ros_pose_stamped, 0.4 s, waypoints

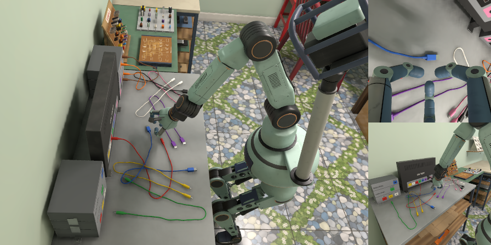R 466 -42 52, 45 -33 -83, -17 -94 29, 22, tips 0 -19 132, 16 9 132, -17 9 132. Base. Camera 481 931 1123, -9 -68 -73, -100 4 9
pose: {position: {x: 0.4664, y: -0.0416, z: 0.0518}, orientation: {x: 0.955, y: -0.045, z: 0.246, w: 0.162}}
gripper: {position: 0.0220}
thumb: {thumb_x: 0.0000, thumb_y: -0.0193, thumb_z: 0.1321}
index: {index_x: 0.0162, index_y: 0.0094, index_z: 0.1323}
middle: {middle_x: -0.0166, middle_y: 0.0093, middle_z: 0.1324}
base: {forward: 0.0000, left: 0.0000, turn_left: 0.000}

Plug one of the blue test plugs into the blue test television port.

pose: {position: {x: 0.4644, y: -0.0415, z: 0.0478}, orientation: {x: 0.956, y: -0.100, z: 0.218, w: 0.169}}
gripper: {position: 0.0221}
thumb: {thumb_x: 0.0000, thumb_y: -0.0192, thumb_z: 0.1327}
index: {index_x: 0.0158, index_y: 0.0092, index_z: 0.1315}
middle: {middle_x: -0.0168, middle_y: 0.0093, middle_z: 0.1325}
base: {forward: -0.0002, left: -0.0004, turn_left: 0.000}
